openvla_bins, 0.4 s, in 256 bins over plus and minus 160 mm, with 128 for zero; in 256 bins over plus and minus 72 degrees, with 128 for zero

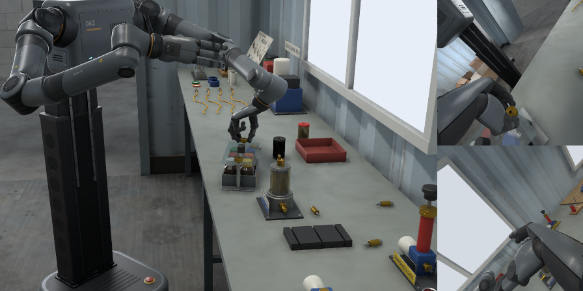R -38 -263 1427, 55 -6 83, 82 25 -52, 96, tips 17 -13 122, 29 106 123, 6 107 125, -18 107 121. L 88 -27 1833, 0 94 33, 94 11 -32, 20, tips 17 -28 124, 25 -64 125, 6 -65 124, -14 -42 56. Base. Camera 692, 0 -94 -33

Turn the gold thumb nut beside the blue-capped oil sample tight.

128 129 127 128 128 128 255 128 128 128 128 128 128 128 128 128 128 128 128 127 126 126 128 100 118 70 128 132 128 128 124 128 128 124 128 128 128 128 128 128 128
